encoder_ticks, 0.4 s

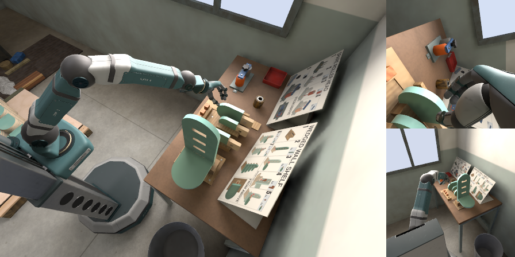R joints 41 43 77 9 -44, 616 -493 171, -1 -54 -84, 99 -11 6, 26, tips 15 26 125, 21 67 126, 5 67 126. Torso joints 548. Base. Camera 70 -688 900, 41 27 -87, 52 -85 -2
2509,2539,2926,2152,1542,26,15,26,125,21,67,126,5,67,126,548,0,0,2048

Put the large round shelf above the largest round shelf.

2505,2586,2857,2155,1540,26,15,26,125,21,68,125,5,67,126,548,0,0,2048
